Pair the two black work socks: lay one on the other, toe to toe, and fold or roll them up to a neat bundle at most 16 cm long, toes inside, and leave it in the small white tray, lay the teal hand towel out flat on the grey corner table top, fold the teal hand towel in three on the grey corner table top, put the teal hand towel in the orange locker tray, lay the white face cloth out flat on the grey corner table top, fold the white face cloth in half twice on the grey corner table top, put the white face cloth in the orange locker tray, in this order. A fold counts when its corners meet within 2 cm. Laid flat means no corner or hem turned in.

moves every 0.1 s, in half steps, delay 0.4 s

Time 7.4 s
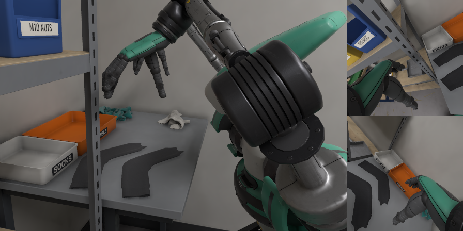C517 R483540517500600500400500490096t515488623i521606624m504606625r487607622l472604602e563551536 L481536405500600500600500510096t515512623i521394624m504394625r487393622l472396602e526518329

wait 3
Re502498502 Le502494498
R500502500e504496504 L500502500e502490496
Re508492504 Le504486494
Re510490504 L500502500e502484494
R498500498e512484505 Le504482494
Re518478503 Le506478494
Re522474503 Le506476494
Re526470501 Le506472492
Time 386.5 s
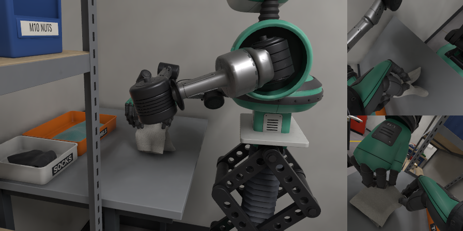C517 R474591510508595471479473406001t519536625i522554627m506550627r487547621l473549609e550571564 L499589504481595476478472407002t512464624i522447626m509447628r487449623l472451609e490541410

hold
hold
hold
hold
hold
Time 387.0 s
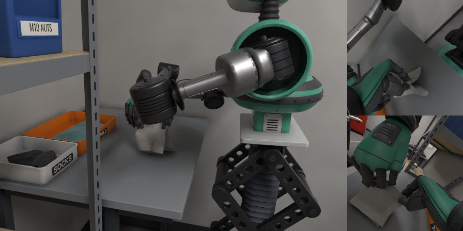C517 R474591510508595471479473406001t519536625i522554627m506550627r487547621l473549609e550571564 L499589504481595476478472407002t512464624i522447626m509447628r487449623l472451609e490541410

hold
hold
hold
hold
hold
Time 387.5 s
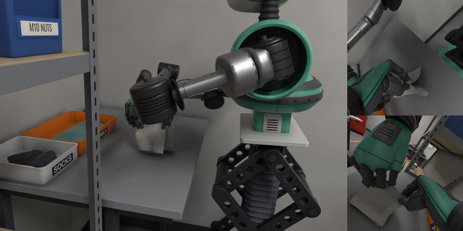C517 R474591510508595471479473406001t519536625i522554627m506550627r487547621l473549609e550571564 L499589504481595476478472407002t512464624i522447626m509447628r487449623l472451609e490541410

hold
hold
hold
hold
hold
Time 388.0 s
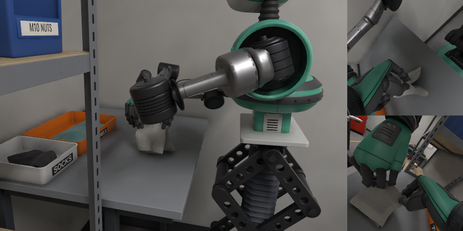C517 R474591510508595471479473406001t519536625i522554627m506550627r487547621l473549609e550571564 L499589504481595476478472407002t512464624i522447626m509447628r487449623l472451609e490541410

R503510514506500498500 L503510514508500498500
R507522526514500497500 L507522526516500497500
R507532532520500497500 L509530530520500495500
R507534528520500497500 L507532528520500497500
R505536522518500497500 L505536520518500497500
R503536514516500497500 L505538514516500497500r501504498
R502536508514500497500 L504540508514500497500
R502534506512500497500 L504540504512500497500
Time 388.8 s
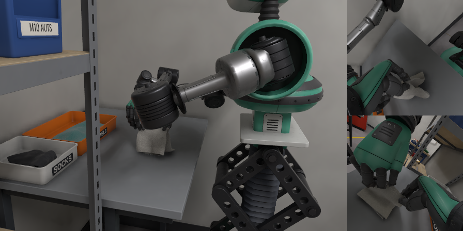C517 R475595515509597479478481404001t519536625i522554627m506550627r487547621l473549609e551571566 L500593509483597485477481404002t512464624i522447626m509447628r487449623l472451609e492545410

R500522504508500498500 L502526502508500498500
R500508500
hold
Lr502508496
L500500500
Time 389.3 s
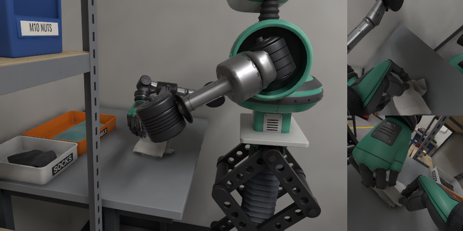C517 R476605519513599493477496403001t519536625i522553627m506549626r487547621l473549609e551570567 L501603513486599498477495403002t512464624i523447626m509446628r487449623l472451609e496552407

hold
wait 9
R495498484492500502500 L497498482492500502500e492486496
R492498466482500505500 L494496466484500505500
R490500457480500505500 L490498455480500505500
R492502458482500503500 L492500456482498503500
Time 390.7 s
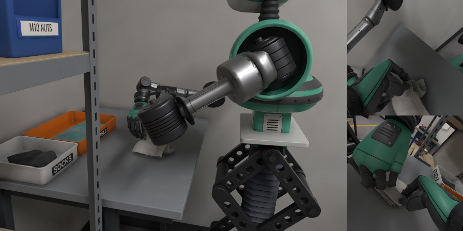C517 R476605519513599493477496403001t519536625i522553627m506549626r487547621l473549609e551570567 L501604513486599499477496403002t512464624i523447626m509446628r487451623l472451609e496552406

R490504457488500503500 L492502456488498501500
R490504457 L492502458492500502500
R490504457496500502500 L490504457494500502500
R492504460 L492504462
R495504476 L495504474496500500500
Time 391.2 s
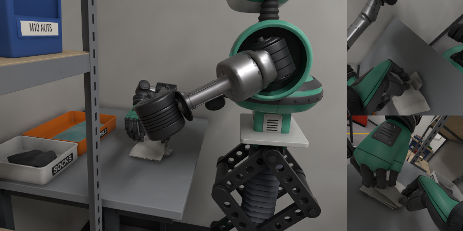C517 R474605510510597480478482404001t519536625i522553627m506549626r487547621l473549609e551573563 L499604504483598486478483404002t512464624i522447626m509447628r487451623l472451609e495548404

hold
R500500500
R500500500498500500500
hold
hold
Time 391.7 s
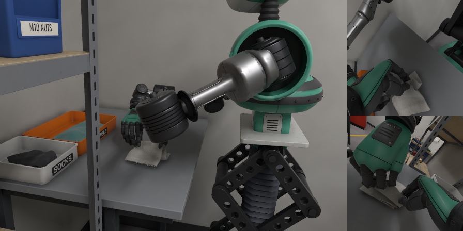C517 R472606501509597477478480405001t519536625i522553627m506550627r487547621l473549609e548574558 L497605495482597483478479405002t512464624i522447626m509447628r487451622l472451609e496547397

R498484492498500502500 L498484492498500502500
R495468484496500502500 L497468482496500502500
R493458478494500502500 L495460476494500502500
R493462474492500502500 L495464472494500502500
R493468470492500502500 L495470470492500502500
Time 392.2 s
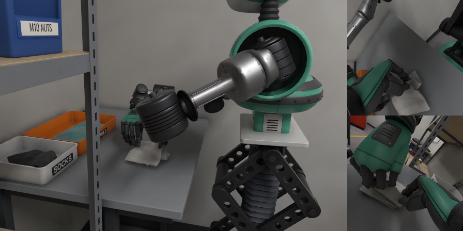C517 R472605501509597476478479405001t519536625i522553627m506550627r487547621l473549609e548574558 L496604495482597482478478405002t512464624i522447626m509447628r487451622l472451609e496546397

R493472470494500502500 L495474470
R495482480 L497482482496500500500
L498492492
hold
hold
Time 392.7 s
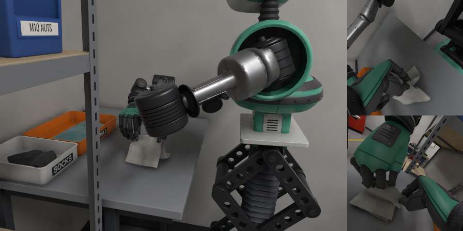C517 R470597494508595471478473406000t519536625i522554627m506550627r487547621l473549609e546574555 L495596488481595477478473406002t512464624i522447626m509447628r487451622l472451609e496541392

hold
hold
hold
hold
hold
hold
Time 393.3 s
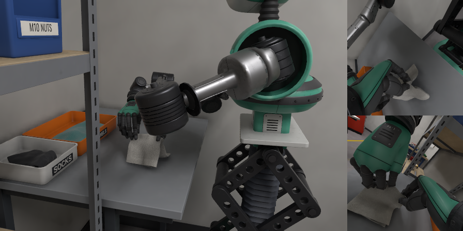C517 R470596493507595471478473406000t519536625i522554627m506550627r487547621l473549609e545573555 L494595487481595477478473406002t512464624i522447626m509447628r487451622l472451609e496541392

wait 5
R500512504 L502510502
R502524506502500500500 L504522506502500500500
R502532508504500498500 L504528508504500500500
R502530510506500498500 L504526508506500500500
R502520506 L502516504
hold
hold
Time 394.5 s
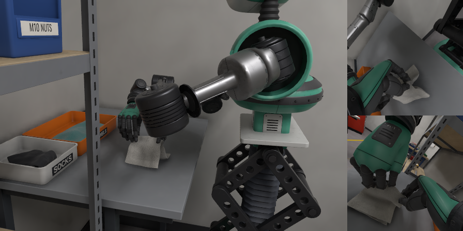C517 R470600494508596472478474406000t519536625i522554627m506550627r487547621l473549609e546574555 L495598488481596478478474406002t512464624i522447626m509447628r487451622l472451609e496542392

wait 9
R498498498 L500500498
R497498488502500500500 L499500488
R493496476 L495500476502498498500e509488472
R491496470504500500500 L493500468504500498500
R491498468506500500500 L494500466506500498500
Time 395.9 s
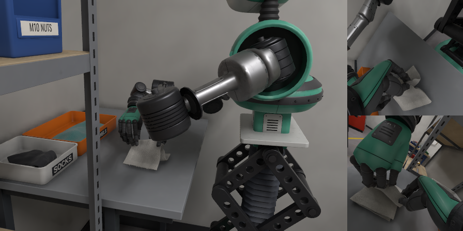C517 R470602494508596474478476405000t519536625i522554627m506550627r487547621l473549609e546574555 L495601488481596480478476406002t512464624i522447626m509447628r487451622l472451609e497543392

R493502468506500500500 L493504468506500498500
R493502470508500498500 L493506468508500498500
R493506472510500498500e478486493 L493510470508500498500
R493508472510500498500e476480501 L495512470508500498500
R495506484e484484505 L497508482506500498500
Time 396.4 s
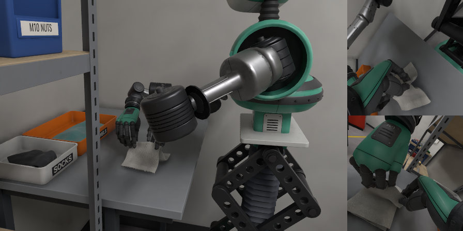C517 R469602488509597477478479405001t519536625i522554627m506550627r487547621l473549609e543573552 L494601482482597483478479405002t512464624i522447626m509447628r487451622l472451609e500541386

L498502492
R500500502
R500500502500500500500
R500502500502500500500 L500502498
R498510490506500498500 L499514488504498500500
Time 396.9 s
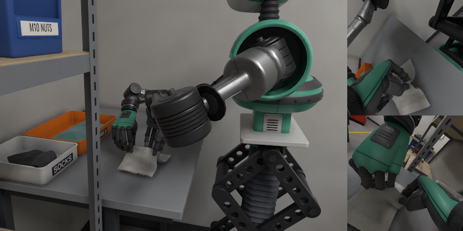C517 R467604482510598483478486404001t519536625i522553627m506549627r487547621l473549609e538570550 L492603476484598490477486404002t512464624i522447626m509447628r487451622l472451609e505540377

R495520480510500498500 L497526478510500498500
R495526474512500499500 L497532474512500497500
R495526476512500499500 L495534476514500497500
R495526482512500497500 L497532480514500497500
R497524486512500497500 L497530484512500499500
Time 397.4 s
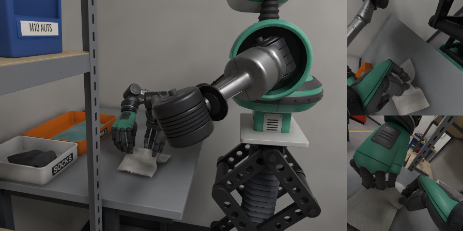C517 R467605481511598486478488403001t519536625i522553627m506549626r487547621l473549609e538570550 L492605475484598491478487403002t512464624i522447626m509446628r487451622l472451609e506540376

R498518494510500498500 L498520490508500498500
R500514500
hold
hold
hold
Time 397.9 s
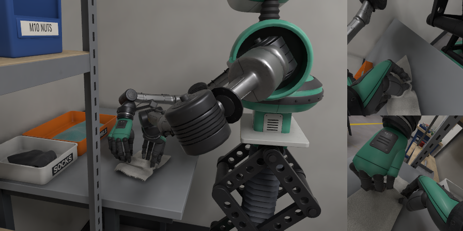C517 R466611476513599495477498403000t519536625i522553627m506549626r487547621l473549609e534568544 L491613471486599502477499403002t511464624i522447626m509446628r487451622l472451609e512540370

hold
R500498508 L502494502
R501488514 L504486508
R503486522 L503486518
R505488526 L505490524
R507498528 L507498526
R507510526 L507506524
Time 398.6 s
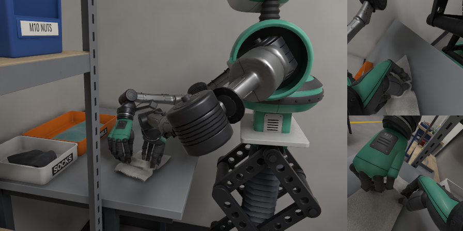C517 R466610476513599497478500403000t519536625i522553627m506549626r487547621l473549609e533568544 L491612471486599503477500403002t511464624i522447626m509446628r487451622l472451609e513540369

R503520518 L505514518
R502522510 L504516510
R500514504 L502512502
hold
hold
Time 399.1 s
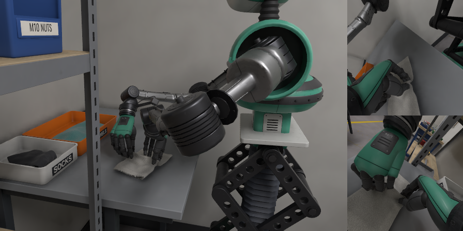C517 R467609482513599497477500403000t519536625i522553627m506549626r487547621l473549609e535568548 L492611476487599503477500403002t511464624i522447626m509446628r487451622l472451609e510542373

hold
R500504502t501534483i497479490m499492494r500503501l499503501 Lt508466484i497517492m496513493r501502498l499498501
Rt498513494i499498498m498509499r499513502l497515502 Lt505488495i498499498m495499497r500492500l497488502
Rt496485500i499521501m499522501r498530502l498528501 L502504500t504515501i500479500m497480499r499475501l498475502
R500504502t496473501i499526499m500530501r499531500l501528499 Lt504527501i499477500m498477499r499473500l502469499
Rt497471500i499525498m500524499r501519498 Lt504529500i499477499m498481498r501481499
